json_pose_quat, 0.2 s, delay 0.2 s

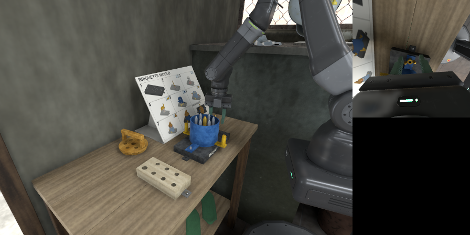R 455 -149 71, 0 0 -100, -100 -8 0, 43. Camera 332 614 418, 36 -84 -41, -92 -39 0
{"arm": {"position": [0.455, -0.149, 0.071], "rotation": [0.001, 0.734, -0.679, -0.002], "gripper": 0.043}}

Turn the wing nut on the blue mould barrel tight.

{"arm": {"position": [0.455, -0.150, 0.071], "rotation": [-0.001, 0.735, -0.678, 0.001], "gripper": 0.003}}
